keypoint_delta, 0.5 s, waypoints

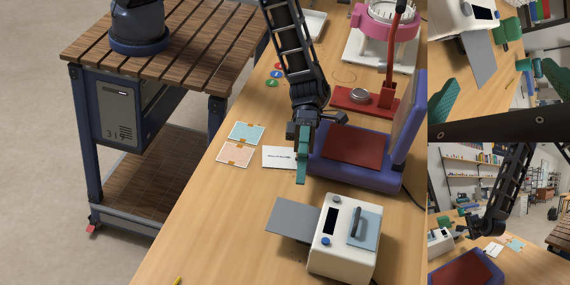R 232 823 928, -17 28 -95, -12 -96 -26, 110. Camera 944, 2 63 77, 100 -4 0

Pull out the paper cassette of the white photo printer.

R527520434485493494495490503
